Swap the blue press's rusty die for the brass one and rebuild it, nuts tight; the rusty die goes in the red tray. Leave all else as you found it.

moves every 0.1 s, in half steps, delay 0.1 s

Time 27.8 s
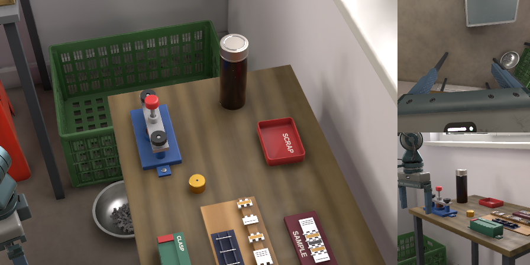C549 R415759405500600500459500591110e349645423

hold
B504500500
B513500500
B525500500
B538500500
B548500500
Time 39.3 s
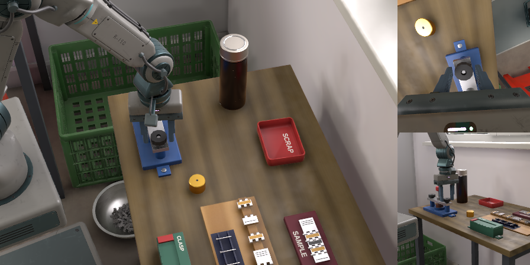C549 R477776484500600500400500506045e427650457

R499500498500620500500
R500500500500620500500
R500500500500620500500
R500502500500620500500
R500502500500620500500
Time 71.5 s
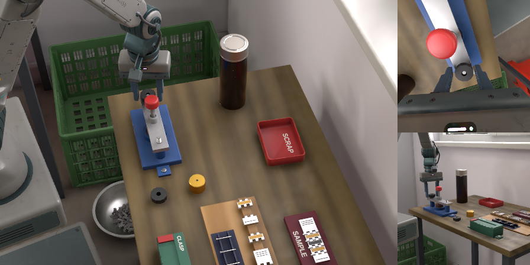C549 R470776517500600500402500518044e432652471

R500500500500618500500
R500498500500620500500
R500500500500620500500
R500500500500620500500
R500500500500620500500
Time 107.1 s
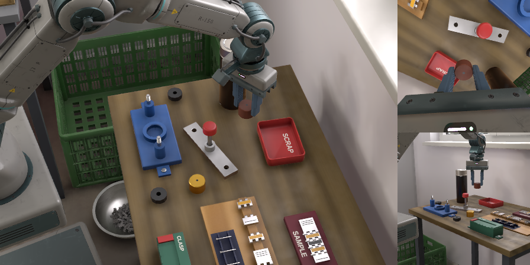C549 R529764494499600500428499569035e455667467

R580560491499538498500
R548556495501522497500
R522546499501510497500
R504522500
R500506500
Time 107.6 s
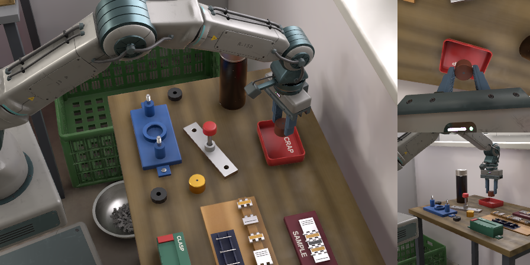C549 R547778492500600500451500587035e468684471

hold
hold
R498514501
R498530501
R500540500
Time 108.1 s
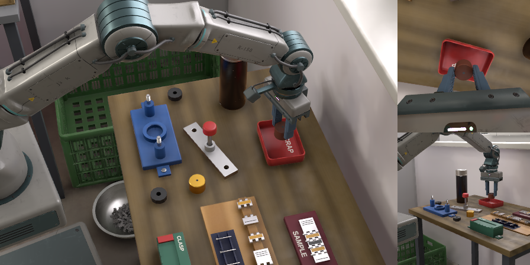C549 R546781492500600500451500587035e469685471

R500538500
R500530500
R500522500
R500510500
hold
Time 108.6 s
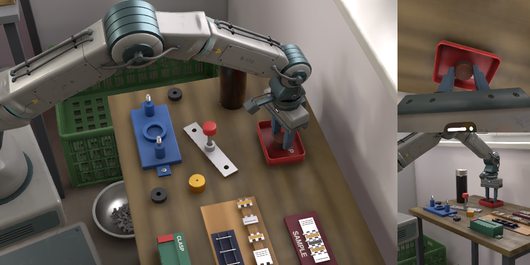C549 R547789492500600500451500587035e471689471

hold
R500500500
hold
hold
hold
R500498500
hold
hold
hold
R500500500500500500510
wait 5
R500496500
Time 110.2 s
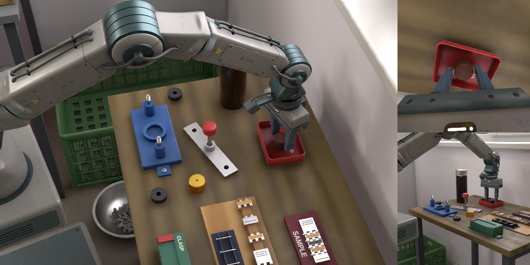C549 R547789492500600500451500587045e472689471

R499482498
R496466497500500500504
R485458492500496500500
R470458483500490500500
R443464467500476500500
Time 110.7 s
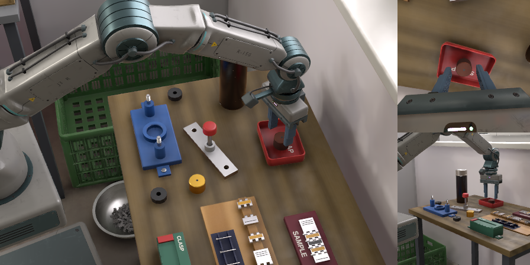C549 R545782491500600500449500586049e469685471

R418474452500460500500
R404484441500452500500
R399492439498450501500
R396502439498450501500
R397508440501450502500
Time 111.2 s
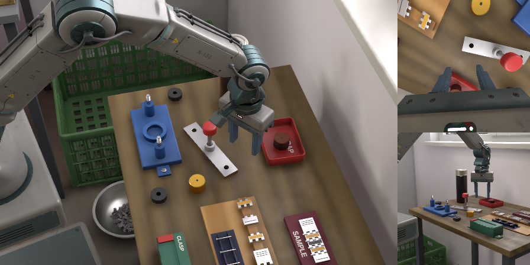C549 R521777477501600500420501561049e455667460

R404516441501454502500
R414520448498462501500
R436520462498476501500
R458518478501490502500
R481512489
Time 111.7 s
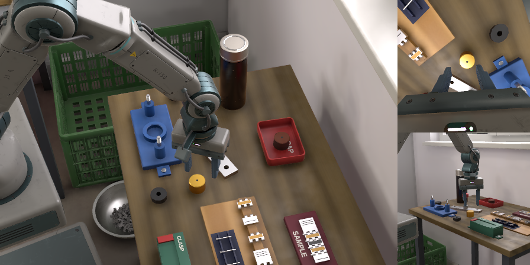C549 R499782464501600500405501531049e442658451

hold
hold
R500502500
R500514500
R499528503
R499536503
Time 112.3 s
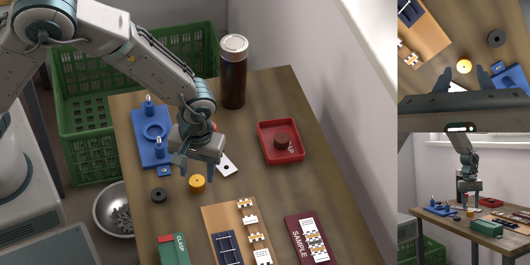C549 R498784463500600500405500531049e442658450

R498532501
R500518500
R500506500
hold
R500500500500500500460
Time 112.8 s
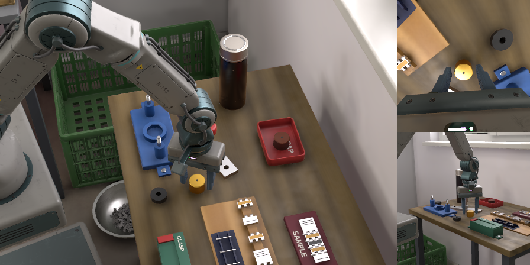C549 R498790464500600500405500531049e446661451

R500500500500500500460
R500500500500500500462
hold
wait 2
R500482500
R499462503500498500500
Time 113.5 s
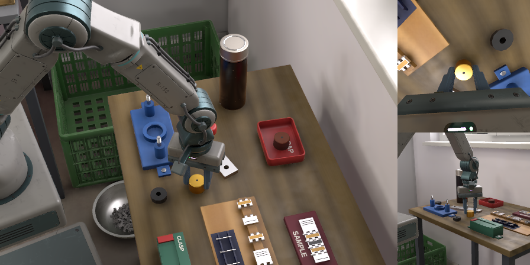C549 R498790464500600500405500531035e446661451

R493436512499492498500
R483420526500484500500
R467418547500476500500
R455430568500472500500
R446450583500470500500
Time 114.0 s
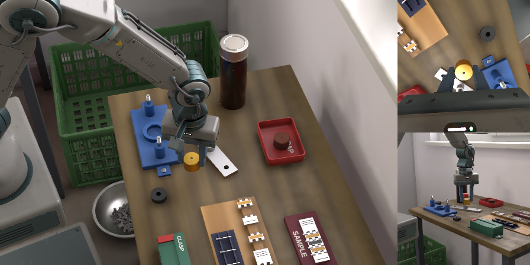C549 R494774469500600500402500521035e434653453

R442466592500470500500
R438484593501468502500
R439500591501470502500
R452516576500476500500
R464530555500480500500
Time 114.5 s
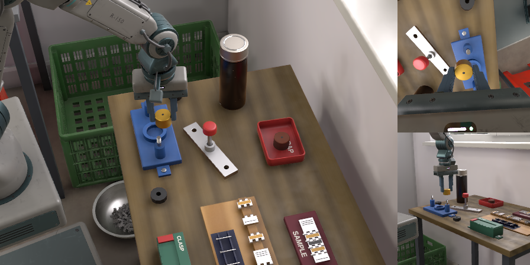C549 R478766493500600500400500492035e422647462

R481546529500484500500
R494558510501488502500
R501556502e551524500
R500544500e540520501
R499522498
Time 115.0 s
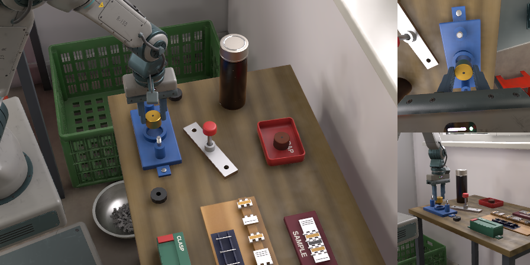C549 R473779501499600500402499479035e432651465

hold
hold
R500498500
R500500500
R500510500
R501518502
